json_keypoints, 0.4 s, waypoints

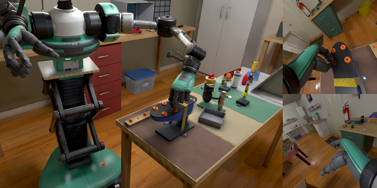R 526 -187 409, 63 56 -54, 70 -72 6, 96, tips 15 -12 123, 21 106 124, 4 106 125, -13 107 122, -28 104 102. L 561 275 173, 0 0 -100, -47 88 0, 4, tips 15 -37 124, 23 -56 124, 6 -58 125, -10 -41 61, -21 -41 55. Base. Camera 1136 -254 614, -75 47 -46, 51 86 5
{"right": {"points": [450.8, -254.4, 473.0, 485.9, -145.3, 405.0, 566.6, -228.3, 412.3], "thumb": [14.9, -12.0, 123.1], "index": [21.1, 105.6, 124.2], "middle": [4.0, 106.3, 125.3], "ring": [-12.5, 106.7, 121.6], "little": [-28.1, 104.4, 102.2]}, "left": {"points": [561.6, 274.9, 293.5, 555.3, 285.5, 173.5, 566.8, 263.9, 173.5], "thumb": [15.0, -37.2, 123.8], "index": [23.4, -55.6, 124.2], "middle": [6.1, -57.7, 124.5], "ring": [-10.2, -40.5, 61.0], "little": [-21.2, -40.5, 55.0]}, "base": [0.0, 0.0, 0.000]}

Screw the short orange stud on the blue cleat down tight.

{"right": {"points": [451.3, -254.9, 473.0, 486.4, -145.8, 405.1, 567.1, -228.8, 412.4]}, "left": {"points": [562.5, 275.9, 292.3, 565.3, 284.6, 172.2, 557.9, 266.0, 172.4], "thumb": [16.1, -41.9, 122.6], "index": [22.6, -53.8, 124.5], "middle": [6.2, -55.4, 123.6], "ring": [-10.4, -40.8, 61.0], "little": [-20.4, -40.3, 54.9]}, "base": [0.0, 0.1, 0.000]}
